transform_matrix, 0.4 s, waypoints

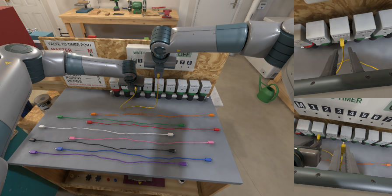R 712 -13 272, 50 -1 -87, -1 -100 0, 13. L 756 123 128, 50 0 -87, -1 -100 0, 30. Base. Head 4 44. Camera 140 6 667, 71 5 -70, 7 -100 0
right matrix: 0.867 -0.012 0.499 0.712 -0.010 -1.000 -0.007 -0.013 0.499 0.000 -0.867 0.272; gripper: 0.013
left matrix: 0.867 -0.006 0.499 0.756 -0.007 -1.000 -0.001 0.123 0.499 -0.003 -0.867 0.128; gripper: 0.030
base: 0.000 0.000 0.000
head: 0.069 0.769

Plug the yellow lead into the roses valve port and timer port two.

right matrix: 0.867 -0.013 0.499 0.711 -0.010 -1.000 -0.007 0.002 0.499 0.001 -0.867 0.273; gripper: 0.000
left matrix: 0.866 -0.007 0.500 0.664 -0.007 -1.000 -0.002 0.137 0.500 -0.001 -0.866 0.163
head: 0.068 0.769
